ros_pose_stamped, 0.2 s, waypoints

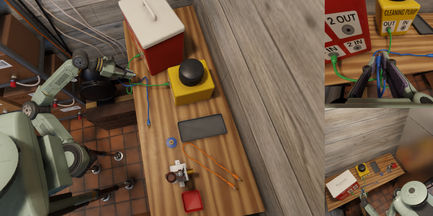R 602 317 990, 70 -32 -63, -40 -92 3, 15. Base. Camera 612 -224 1767, 7 34 -94, 89 -44 -9
pose: {position: {x: 0.6022, y: 0.3171, z: 0.9898}, orientation: {x: 0.886, y: -0.177, z: 0.416, w: 0.099}}
gripper: {position: 0.0155}
base: {forward: 0.0000, left: 0.0000, turn_left: 0.000}

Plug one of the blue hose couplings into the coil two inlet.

pose: {position: {x: 0.6478, y: 0.3586, z: 0.9513}, orientation: {x: 0.901, y: -0.010, z: 0.434, w: 0.009}}
gripper: {position: 0.0000}
